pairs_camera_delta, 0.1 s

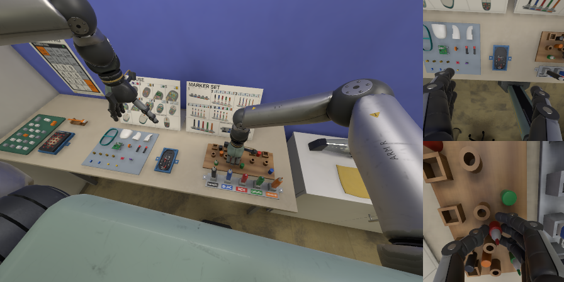R 117 95 761, 0 58 81, -26 79 -56, 18, tips 0 -15 144, 23 12 145, 0 20 147, -23 11 145. L -287 -93 536, 0 58 81, 98 17 -12, 126, tips 0 76 145, 23 -74 147, 0 -74 147, -23 -74 147. Base. Camera 710, 0 -58 -81

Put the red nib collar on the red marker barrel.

R: position x=+4 y=-10 z=-26 rotation rx=+0.0 ry=-0.1 rz=-0.2 grip=-14 thumb thumb_x=+0 thumb_y=+7 thumb_z=-2 index index_x=+0 index_y=-1 index_z=+0 middle middle_x=+0 middle_y=-11 middle_z=-3 ring ring_x=+0 ring_y=-1 ring_z=+0 | L: position x=+0 y=+0 z=+0 | base forward=+0 left=+0 turn_left=+0.0
